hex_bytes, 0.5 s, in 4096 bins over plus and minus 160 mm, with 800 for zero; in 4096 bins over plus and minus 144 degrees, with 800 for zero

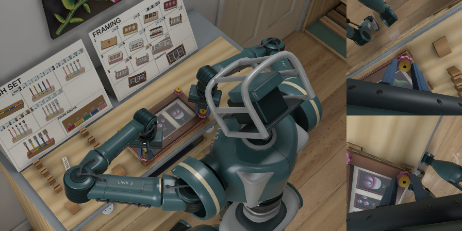R 158 1518 1028, 0 100 1, 97 0 -24, 31. L -44 1517 847, 1 100 -1, -100 1 6, 31. Base. Camera 1588, 3 83 55, 100 -3 0

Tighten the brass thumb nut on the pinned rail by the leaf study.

8088018038077FC4B2B6F8027FB7FE8017FE4ACB79800800800
